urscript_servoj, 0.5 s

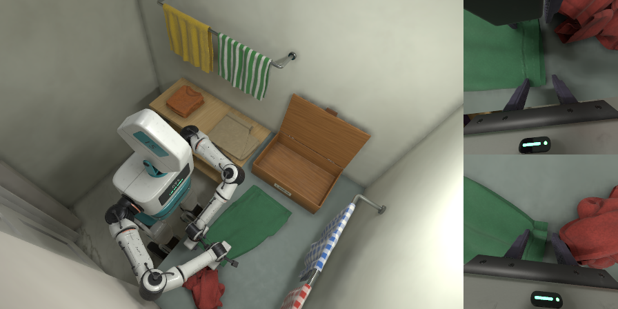R joints 100 26 -121 98 -83 60 75, 453 -102 825, 1 6 -100, -11 -99 -6, 60. L joints 102 -13 -118 95 102 -62 95, 314 -88 824, 1 5 -100, -11 -99 -5, 60. Torso joints 356. Base. Camera 583 -324 2303, -24 45 -86, 84 54 5
servoj([1.7405, 0.4457, -2.1070, 1.7122, -1.4569, 1.0387, 1.3006]) # right
rq_move(136) # right
servoj([1.7879, -0.2235, -2.0668, 1.6535, 1.7731, -1.0738, 1.6534]) # left
rq_move(135) # left
set_torso([0.356])
set_base([0.000, 0.000, 0.0000])

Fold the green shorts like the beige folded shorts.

servoj([1.7325, 0.4458, -2.1096, 1.7077, -1.4647, 1.0326, 1.3008]) # right
servoj([1.7802, -0.2266, -2.0732, 1.6487, 1.7661, -1.0682, 1.6552]) # left
set_base([0.000, 0.000, 0.0002])
